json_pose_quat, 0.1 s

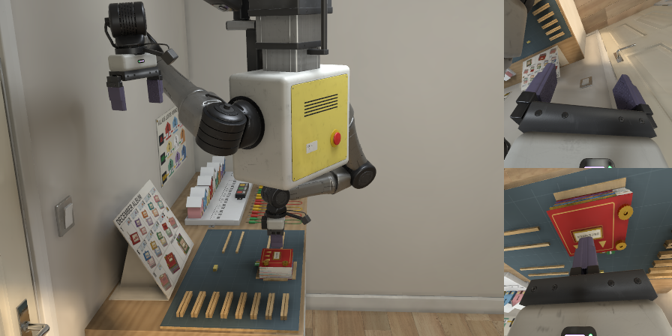R 206 -192 106, 2 -4 -100, -54 84 -4, 0. L 140 391 671, -3 -1 -100, -1 100 -1, 94. Base. Camera -829 1178 855, 61 -74 -27, -78 -63 -3
{"right": {"position": [0.206, -0.192, 0.106], "rotation": [0.005, -0.283, 0.959, -0.021], "gripper": 0.000}, "left": {"position": [0.140, 0.391, 0.671], "rotation": [0.015, 0.004, -1.000, 0.007], "gripper": 0.094}, "base": [0.000, 0.000, 0.000]}

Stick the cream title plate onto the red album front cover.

{"right": {"position": [0.219, -0.212, 0.134], "rotation": [0.006, -0.283, 0.959, -0.021], "gripper": 0.040}}
